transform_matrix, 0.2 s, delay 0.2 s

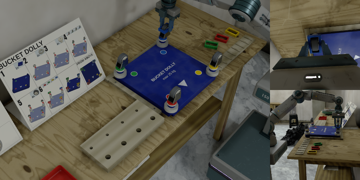R 257 -596 129, 0 -1 -100, 2 100 -1, 40. Base. Camera 1440 255 1200, -52 -46 -72, -67 74 1
matrix: -1.000 0.024 0.003 0.257 0.024 1.000 -0.008 -0.596 -0.003 -0.008 -1.000 0.129; gripper: 0.040
base: 0.000 0.000 0.000

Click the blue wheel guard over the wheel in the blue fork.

matrix: -1.000 0.024 0.003 0.257 0.024 1.000 -0.006 -0.596 -0.003 -0.006 -1.000 0.130; gripper: 0.055
